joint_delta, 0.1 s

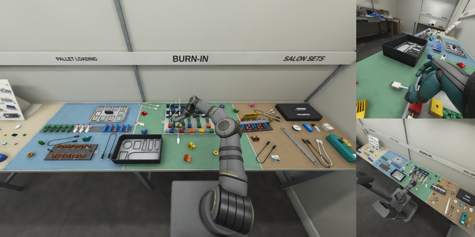R joints 17 75 52 54 -7 84 -65, 486 158 57, -53 0 -85, 0 100 0, 16, tips 14 19 90, 14 60 91, 6 36 62. Torso joints 548. Base. Head 0 48. Camera 19 159 698, 67 0 -74, 0 -100 0

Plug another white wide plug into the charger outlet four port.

R516485502541496470491501i500500500m500500500
